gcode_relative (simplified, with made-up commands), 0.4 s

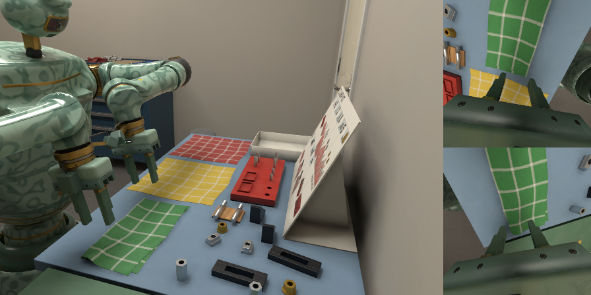R 461 -227 74, 20 0 -98, 98 1 20, 46. L 461 -41 76, 21 -1 -98, -98 0 -21, 47. Base. Camera 844 -659 430, -26 90 -36, 96 29 2

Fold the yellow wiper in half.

T1 G91 G1 X1.9 Y2.7 Z6.2 A0.0 B1.0 C0.0 S46.1
T2 G91 G1 X1.8 Y2.8 Z5.9 A-0.2 B1.3 C0.0 S46.7
